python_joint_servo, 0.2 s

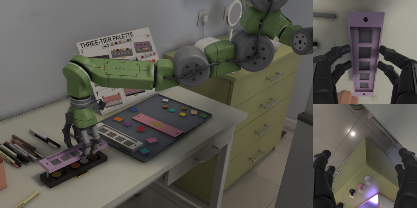R joints 10 -34 86 58 124 143 61, 436 -259 183, 0 0 -100, 60 80 0, 126, tips 18 -74 147, 18 74 147, -18 74 147, -18 -74 147. L joints 55 1 57 33 36 -110 -10, 355 583 69, 0 1 -100, -99 -15 0, 50, tips 18 33 146, 18 -33 146, -18 -33 146, -18 33 146. Torso joints 740. Base. Camera -503 1012 695, 69 -57 -44, -61 -79 6
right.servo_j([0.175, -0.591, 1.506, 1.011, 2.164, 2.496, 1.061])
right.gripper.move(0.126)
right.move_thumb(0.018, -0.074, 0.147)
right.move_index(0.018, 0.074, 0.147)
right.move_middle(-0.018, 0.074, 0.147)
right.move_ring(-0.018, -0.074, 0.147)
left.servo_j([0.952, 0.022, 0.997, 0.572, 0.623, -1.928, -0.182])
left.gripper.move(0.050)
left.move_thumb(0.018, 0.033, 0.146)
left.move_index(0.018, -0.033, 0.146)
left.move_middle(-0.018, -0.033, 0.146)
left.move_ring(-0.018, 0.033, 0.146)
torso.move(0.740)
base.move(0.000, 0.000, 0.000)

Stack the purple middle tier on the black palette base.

right.servo_j([0.176, -0.593, 1.508, 1.013, 2.164, 2.496, 1.060])
left.servo_j([0.954, 0.016, 0.999, 0.575, 0.621, -1.927, -0.184])
left.gripper.move(0.035)
left.move_thumb(0.018, 0.016, 0.142)
left.move_index(0.018, -0.009, 0.140)
left.move_middle(-0.018, -0.009, 0.140)
left.move_ring(-0.018, 0.010, 0.140)
